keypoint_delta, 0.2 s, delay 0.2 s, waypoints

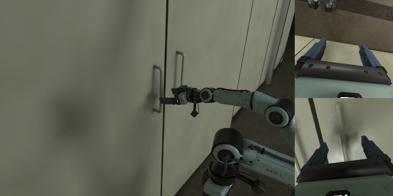R 98 803 1254, -74 37 56, -60 1 -80, 94. L 182 705 538, 0 100 0, -60 0 -80, 94. Camera 1873, 0 55 84, 100 0 0

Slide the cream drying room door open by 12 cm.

R471513524493477504493475504 L500500500
